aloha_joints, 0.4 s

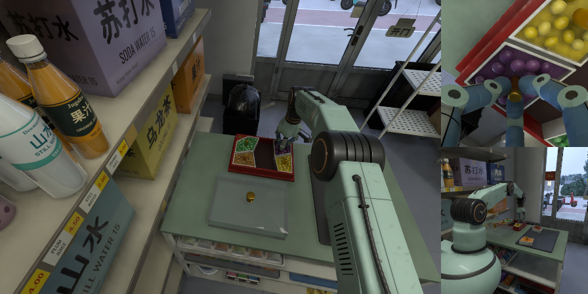R joints -6 65 40 0 65 -100, 694 73 59, 6 2 -100, -27 96 0, 9, tips 0 -12 146, 12 7 147, -10 6 147. Torso joints 294. Base. Camera 48 225 724, 65 12 -75, 19 -98 0
[-0.098, 1.135, 0.704, 0.003, 1.126, -1.750, 0.06, 0.000, -0.012, 0.146, 0.012, 0.007, 0.147, -0.010, 0.006, 0.147, 0.294, 0.000, 0.000, 0.000]

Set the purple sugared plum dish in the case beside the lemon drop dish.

[-0.090, 1.031, 0.806, 0.003, 1.126, -1.749, 0.22, 0.000, -0.024, 0.146, 0.022, 0.012, 0.147, -0.021, 0.013, 0.146, 0.294, 0.000, 0.000, 0.000]
